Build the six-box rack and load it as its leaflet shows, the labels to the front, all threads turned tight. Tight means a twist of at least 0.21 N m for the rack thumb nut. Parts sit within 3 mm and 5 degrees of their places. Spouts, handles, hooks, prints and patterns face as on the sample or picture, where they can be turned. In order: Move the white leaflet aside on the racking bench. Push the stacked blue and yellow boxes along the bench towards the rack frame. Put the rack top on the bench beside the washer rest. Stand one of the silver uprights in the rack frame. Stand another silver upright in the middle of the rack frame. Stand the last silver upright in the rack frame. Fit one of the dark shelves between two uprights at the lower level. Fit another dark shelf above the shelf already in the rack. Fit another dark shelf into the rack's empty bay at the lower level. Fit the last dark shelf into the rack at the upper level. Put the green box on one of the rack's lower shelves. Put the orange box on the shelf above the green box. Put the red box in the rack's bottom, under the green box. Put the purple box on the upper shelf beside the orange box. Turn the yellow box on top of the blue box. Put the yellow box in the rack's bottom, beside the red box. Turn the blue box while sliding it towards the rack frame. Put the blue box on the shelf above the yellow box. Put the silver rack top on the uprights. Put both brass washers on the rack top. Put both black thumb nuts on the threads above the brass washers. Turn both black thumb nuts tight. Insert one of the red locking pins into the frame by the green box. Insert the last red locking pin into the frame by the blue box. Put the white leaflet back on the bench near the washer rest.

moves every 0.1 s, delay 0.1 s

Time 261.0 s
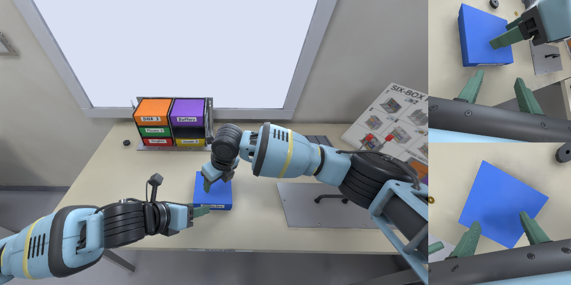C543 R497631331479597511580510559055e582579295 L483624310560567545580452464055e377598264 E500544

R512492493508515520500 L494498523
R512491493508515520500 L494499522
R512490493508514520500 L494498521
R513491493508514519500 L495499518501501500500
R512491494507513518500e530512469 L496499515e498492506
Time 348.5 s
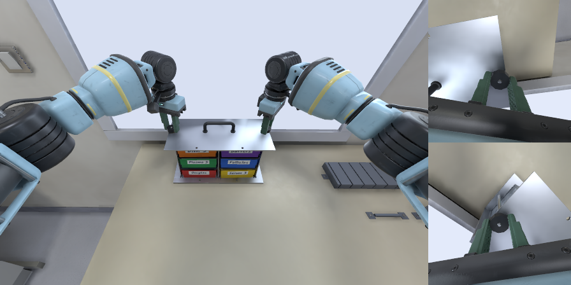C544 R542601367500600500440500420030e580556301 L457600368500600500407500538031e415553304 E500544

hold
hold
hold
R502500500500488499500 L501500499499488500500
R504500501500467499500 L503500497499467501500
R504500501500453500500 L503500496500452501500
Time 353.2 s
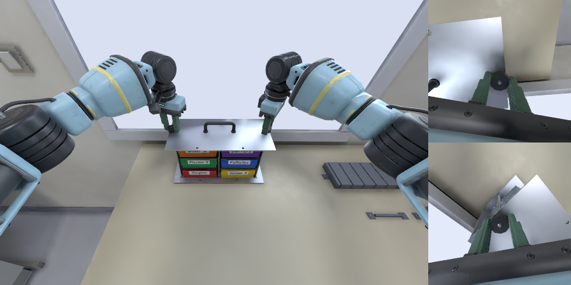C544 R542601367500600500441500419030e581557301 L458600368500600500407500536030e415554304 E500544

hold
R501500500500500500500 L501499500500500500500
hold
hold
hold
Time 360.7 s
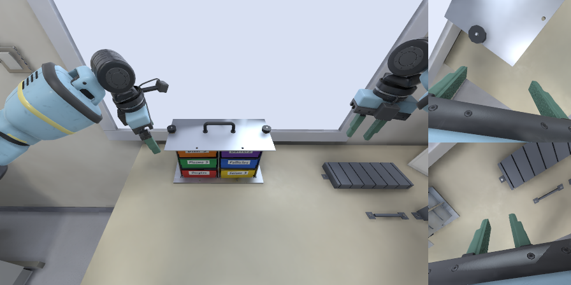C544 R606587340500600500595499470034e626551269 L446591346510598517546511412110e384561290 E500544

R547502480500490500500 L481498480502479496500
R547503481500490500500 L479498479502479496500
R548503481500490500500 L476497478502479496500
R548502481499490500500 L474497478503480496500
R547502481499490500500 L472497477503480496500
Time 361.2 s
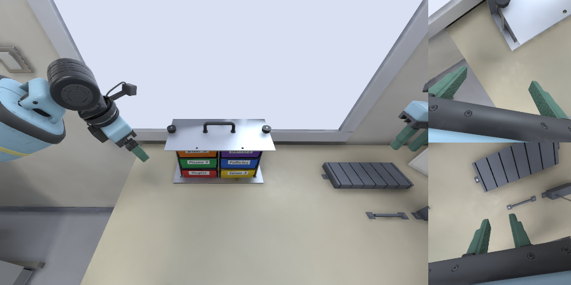C544 R631589329500600499599500488034e633551255 L434590334509596526577510437110e370563278 E500544

R547502481500490500500 L470497477502479495500e473493467
R547502480500490500500 L470496476502479495500
R547502480500489500500 L470496476502479496500
R548502481500489500500 L470497476502479496500
R547502481500490500500 L471497478502480496500
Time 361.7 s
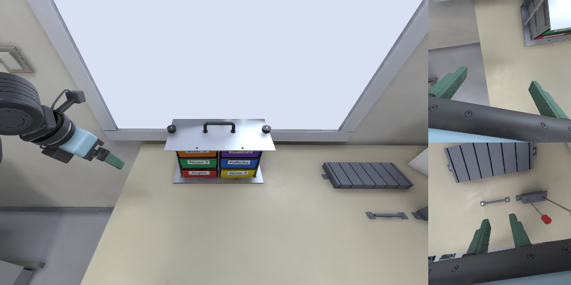C544 R657590319500600499600500508034e637551246 L418588321505594534596505472110e356559258 E500544

R545502482500490500500 L473497479502482497500
R541502484500491500500e500495499 L477497482502485497500
R531502488500493500500 L482499486501489498500
R520501492500495499500 L488499491500493499500
R509500497 L494499497500496500500
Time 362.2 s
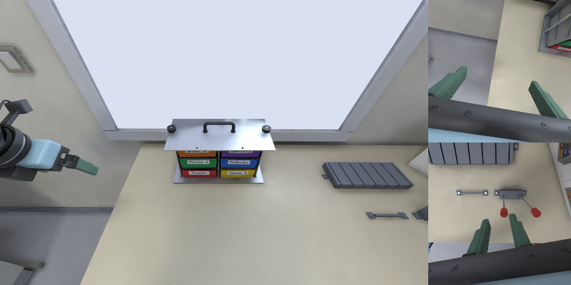C543 R676591310500600499597500523034e637549246 L407587312500593537600501497110e350553243 E500544

L499500500500499500500
hold
R500500500
R500503500
R500510502
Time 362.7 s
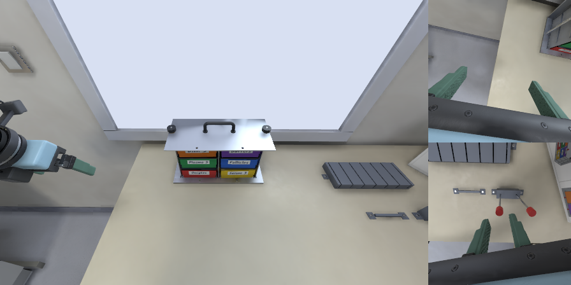C544 R677591310501600499597500523034e637549246 L407587312500593537600501498110e350553243 E500544

R500515503
R500517502
R500516501
R500514500
R500511500
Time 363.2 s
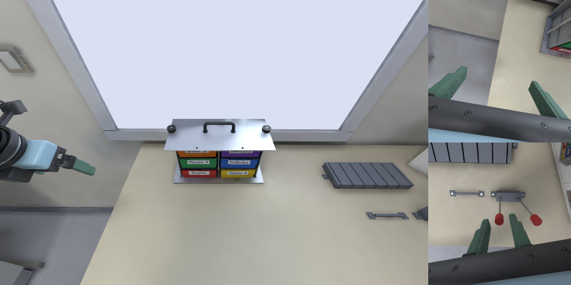C544 R677599311501600499597500523034e637551246 L407587312500593537600501498110e350553243 E500544

hold
hold
R500500500500500500466
hold
hold
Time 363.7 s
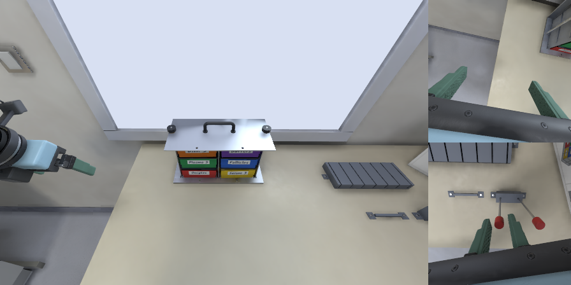C544 R677601311501600499597500523016e637551246 L407587312500593537600501498110e350553243 E500544

hold
hold
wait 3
R500489500 L503500502500501499500
R500478500 L506501504501503499500
R499472501 L508501505502505499500
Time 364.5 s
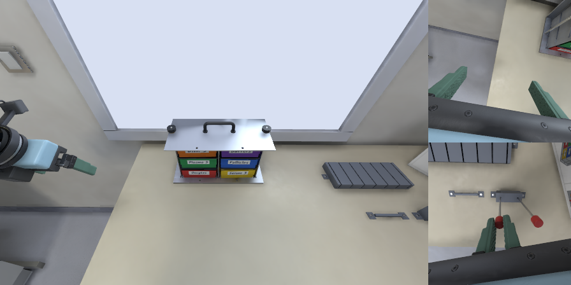C544 R677596311501600499597500523014e636550246 L408587313502593538600500496110e350554243 E500544

R496472501 L510502506502506498500
R485475505500499500500 L513502508502507498500
R471478509 L515502510502508498500
R460480513500498500500 L516502511502509497500
R453479515500497500500 L518502511502510497500
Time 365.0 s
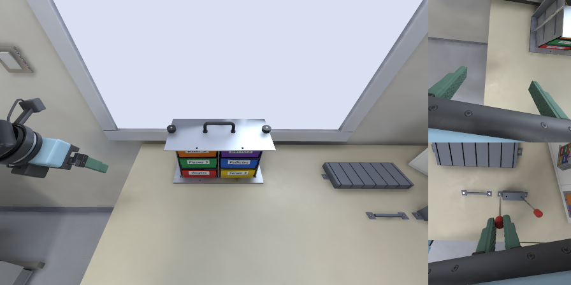C544 R666583315501600499597499525014e636548246 L415588318511591540598496482110e352556248 E500544

R450479516500497501500 L518502511503510497500
R451480516500497501500e496495510 L519502512503510497500
R451480516500497501500e495492513 L519502512503510497500
R451479516500497500500e493494517 L519502512503510497500e505504511
R451480516500497500500e491496521 L518503511503510497500
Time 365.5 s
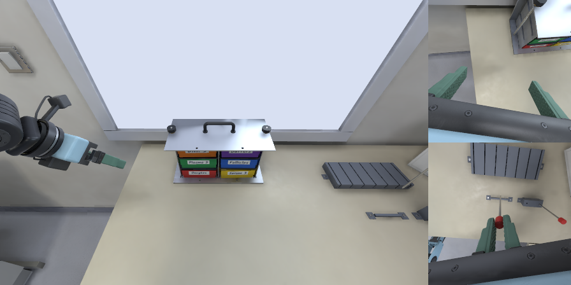C544 R639572324501600500595499530014e634546253 L425589324524588542593493463110e354560254 E500544

R451479516500497500500e489492523 L518501511503511497500
R451481516500497500500e488487522 L519503511502511497500
R451480516500497501500e486483523 L519501512503510497500
R451482516500497501500e484483524 L519503511503510497500
R450483517500497500500e482482523 L519503511503510497500
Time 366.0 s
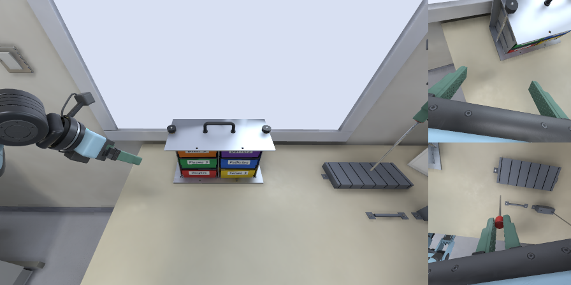C544 R612561333500600500593500536014e627539265 L436590330537584540583490445110e358563261 E500544

R450485517500497500500e480480523 L518502511503510497500
R450486516e478477522 L518502510503510496500
R450486516500497501500e476472519 L518502510503510496500
R450486516501497500500e473469518 L518501511503510497500
R449488516501497500500e470470518 L519502511502511497500
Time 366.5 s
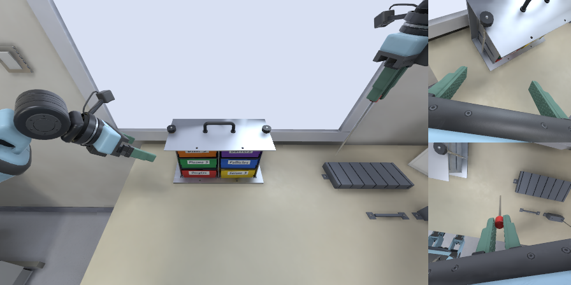C544 R585553342500600500592500540014e614525277 L446591336549579536570488430110e363567267 E500544

R450490517501497500500e468478519 L518502511503510497500
R450489517500497501500e464485522 L518502510503510497500
R449489517500497501500e461489523 L517502510503510498500
R449489517501497500500e459490521 L516501509502509498500
R449490516501497500500 L514501508502507498500
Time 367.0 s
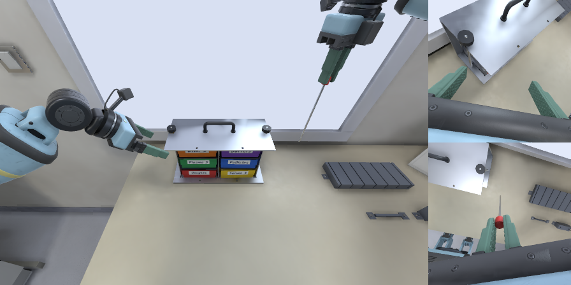C544 R557547351500600500589500545015e594516288 L455592341559575529555489417110e369571274 E500544

R451490516500497500500 L512502506502506498500
R454490515500497500500 L509501505502505498500
R462492512 L507500505501504498500
R473495509501499500500 L506501503501503499500
R486498505 L504500501
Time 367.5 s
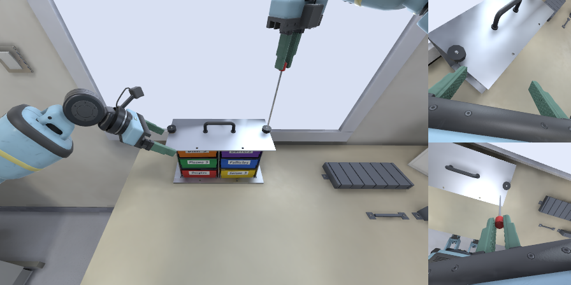C544 R535543359500600500587500549015e571514296 L460593344564573525547490412110e373573277 E500544

R496499501 L502500500500501500500
hold
L500500500
hold
hold
L499500501
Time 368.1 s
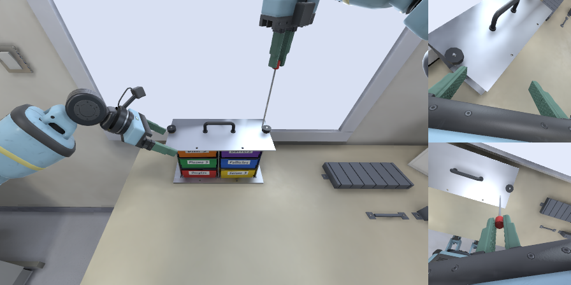C544 R534542359500600501587500549015e570514296 L461593344564573525546490412110e373573278 E500544

hold
hold
hold
B496500505
B485501519
B471502537
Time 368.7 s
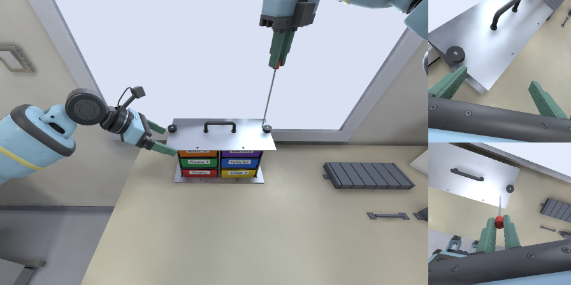C544 R534543359500600500587500549015e569514294 L460593344564573524546489412110e373573276 E500544

L498497495 B461503549
B461503549
B469503538
B484502521
R504504507499500501500 B497500513
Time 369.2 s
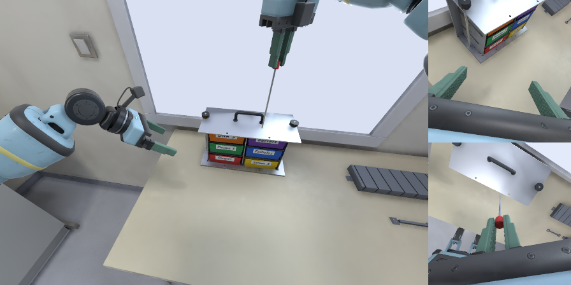C543 R534542359501600501587499549015e570514298 L460592345564572525546490412110e374573279 E500544

B503499522
B504500539
B503500550
B502501549
B502501537
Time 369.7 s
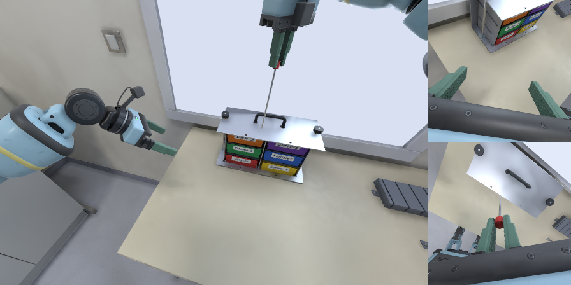C543 R534542359500600501587500549015e570514296 L460592345564573525546490412110e374573278 E500544

R502501501 B501500517
hold
hold
hold
hold
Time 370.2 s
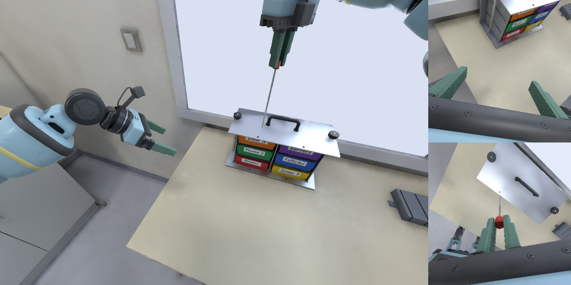C543 R534542359500600501587500549015e569514296 L460592344564573525546490412110e373573278 E500544

hold
hold
hold
hold
hold
R499503500 L509501505501505498500
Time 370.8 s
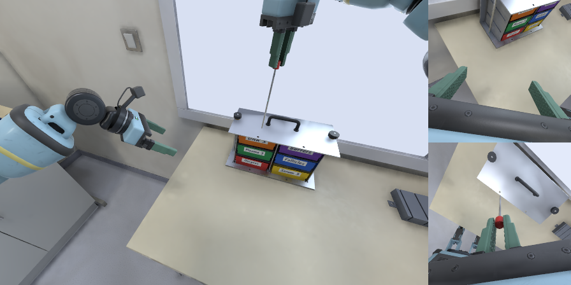C544 R534542359500600501587500549015e570514296 L460592344564573525546490412110e373573278 E500544

R499506501 L520503512503511497500
R500508502 L530505518505517495500
R500509502 L537505522506521494500
R499509501499499500500 L539505522506523494500
R498509500 L537504521506522494500
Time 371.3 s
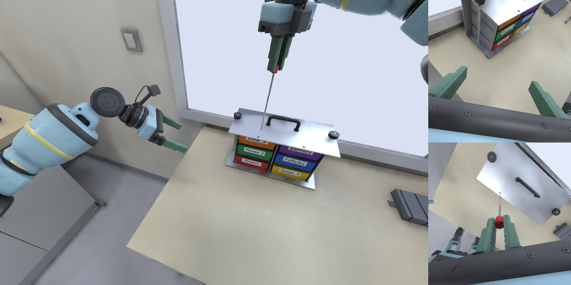C544 R534546360500600501587500549015e571516297 L474594353575566510519494402110e390578289 E500544

R498507500 L530504517505518495500
R499505500 L521503512504512496500
R499502500 L510501507502506498500
hold
hold
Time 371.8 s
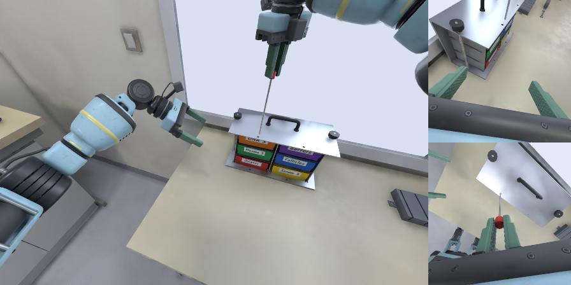C544 R533549360500600500587500550015e571517297 L486595359580560495494500400110e405578296 E500544

R500500500
R501501500 L500501500
R502507501501500501500
R502511502501500502500
R502509501
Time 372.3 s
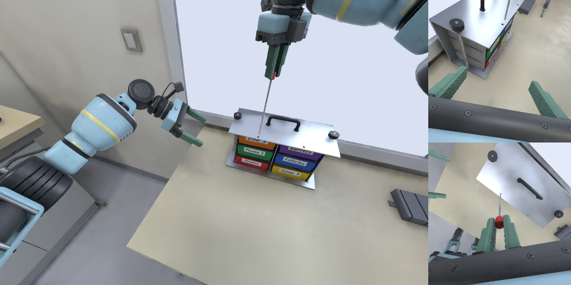C544 R533551360499600501587501550015e573519297 L486595359580560495494500400110e405578296 E500544

hold
R500504500
R500506500
R500505500
R500502500
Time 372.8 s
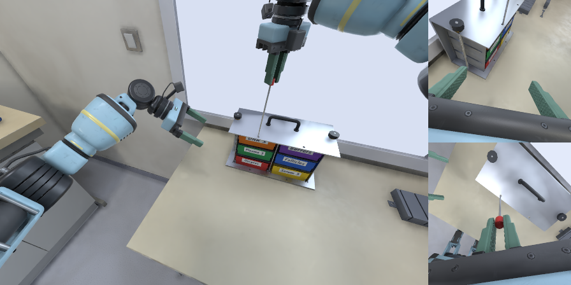C544 R534554360498600501587501550015e575520298 L486595359580560495494500400110e405578296 E500544

hold
hold
R500511500
R500524500
R501534500e512513501
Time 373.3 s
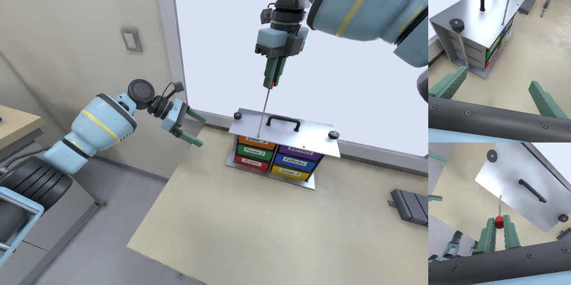C543 R534559360498600501587501550015e576523298 L486595360580560495494500400110e405578296 E500544

R500538500
R500541500
R500541500
R500540500
R500540500e506517502
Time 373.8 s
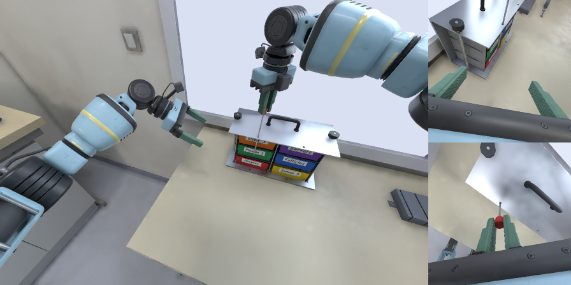C544 R534581360498600501587501550015e581533299 L486595359580560495494500400110e405578296 E500544

R500540500e505516501
R500537500e503515501
R500528500e502513501
R500520500
R500514500
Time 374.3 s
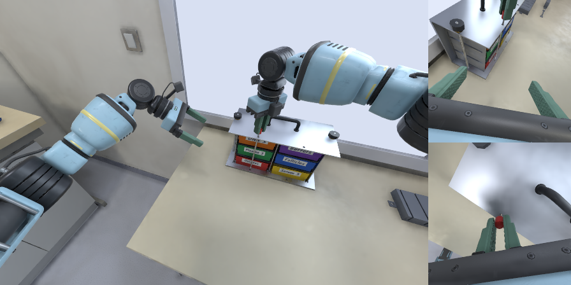C544 R534598360498600501587501550015e583540300 L486595359580560495494500400110e405578296 E500544

R500510500
R500506500
L500500500
R500500500
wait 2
R500502500
R500503500500500500514
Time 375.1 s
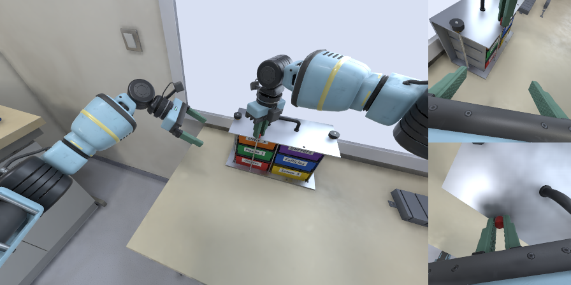C544 R534601360498600501586501550015e583542300 L486595359580560495494500400110e405578296 E500544

R500504500
hold
R500500500
R500497500
R500486500 L495499497500498501500
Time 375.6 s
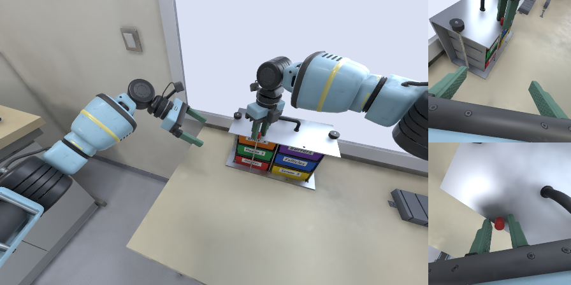C544 R534602360498600501586501550029e583542300 L486595359580560495494500400110e405578296 E500544

R503476499500500500506 L490499495499494502500
R514475495500501500500 L486498492498491502500
R527483491500502500500e525489489 L483498489497489502500
R541492487500502500500e536492484 L479497487497487503500e468497484
R549497485500502500500 L476497485496486504500
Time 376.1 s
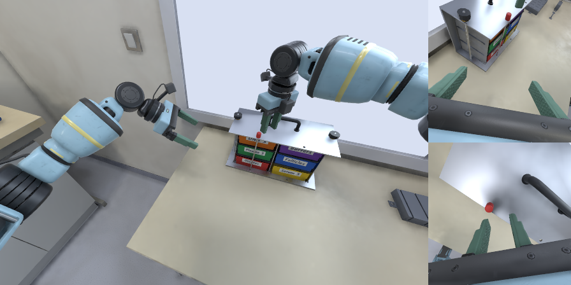C544 R544592357498600501588501548035e593537295 L478594355577563507512496401110e392578290 E500544

R552499483500503500500 L474497484496485504500
R552499483500503500500 L474497484496484504500
R551500483499503500500 L473497485495484505500
R551500484499503499500e532500473 L473497485495485505500
R552500484499503499500e530499471 L473497484496485504500
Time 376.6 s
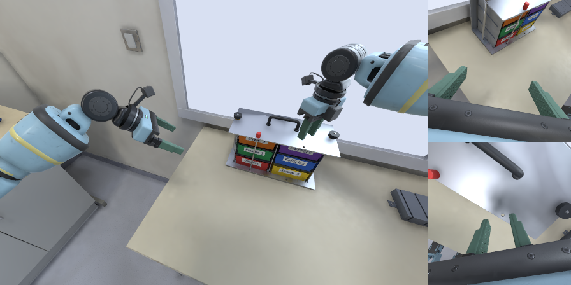C544 R572592347499600501590501544035e614538281 L463593346567571523541490409110e376574280 E500544

R552500483500503500500e528501471 L473497484496484504500
R551500483500502500500 L473497484495484504500
R551500484500502500500 L474498483495485504500
R551500484499503500500 L473497484496485504500
R551500484499503499500 L472497484496484505500
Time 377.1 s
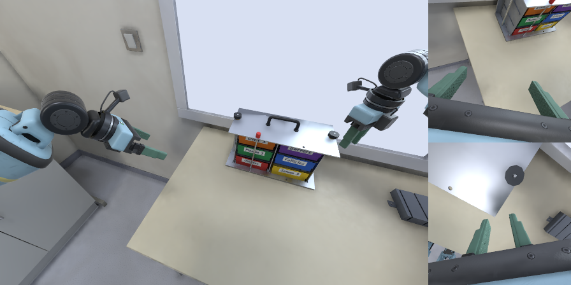C544 R600592338498600501592501539035e627541265 L449592337552578535567488426110e364569269 E500544

R552500483500503499500 L472497483495484505500
R552499483500503500500 L473497483495484504500
R551500483500503500500e512502476 L473497483496484504500
R551500484500503499500e509500479 L472497483496485505500e488486482
R551500484500502499500 L472497483495485505500e489485483
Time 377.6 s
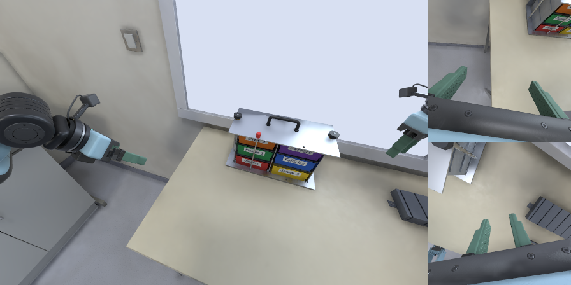C544 R629592329499600501594501534035e634543252 L433590328533585542586490451110e357562258 E500544

R552499484500502500500 L473496483495484504500
R552501484500503500500 L473498482495484504500
R551500484500503499500 L472496482496485505500
R551500484500503499500 L473497482496485505500
R551499484500503500500 L474497483496485504500
